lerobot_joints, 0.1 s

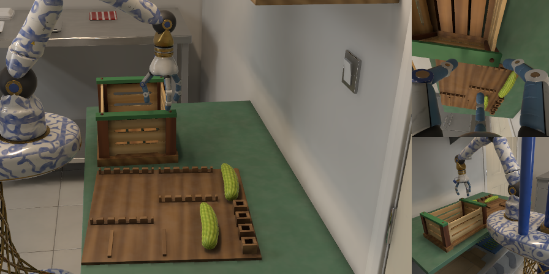R joints 5 21 12 102 -9 60 32, 499 22 225, -2 -6 -100, 93 -37 1, 92, tips 0 -54 146, 47 27 147, -47 27 146. Torso joints 572. Base. Camera 344 -1760 956, 15 89 -43, 99 -15 2
{"j1.pos": 4.6, "j2.pos": 20.5, "j3.pos": 11.6, "j4.pos": 101.5, "j5.pos": -8.6, "j6.pos": 60.0, "j7.pos": 32.2, "grip.pos": 65, "thumb_x.pos": 0.0, "thumb_y.pos": -54.2, "thumb_z.pos": 146.4, "index_x.pos": 46.8, "index_y.pos": 27.4, "index_z.pos": 146.8, "middle_x.pos": -46.8, "middle_y.pos": 27.0, "middle_z.pos": 146.4, "t1.pos": 571.8, "forward.pos": 0.0, "left.pos": 0.0, "turn_left.pos": 0.0}

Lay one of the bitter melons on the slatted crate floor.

{"j1.pos": 6.6, "j2.pos": 28.8, "j3.pos": 11.5, "j4.pos": 90.8, "j5.pos": -9.1, "j6.pos": 61.7, "j7.pos": 24.9, "grip.pos": 65, "thumb_x.pos": 0.0, "thumb_y.pos": -54.1, "thumb_z.pos": 147.0, "index_x.pos": 46.6, "index_y.pos": 27.4, "index_z.pos": 146.8, "middle_x.pos": -46.9, "middle_y.pos": 26.8, "middle_z.pos": 147.0, "t1.pos": 571.8, "forward.pos": 0.0, "left.pos": 0.1, "turn_left.pos": 0.0}
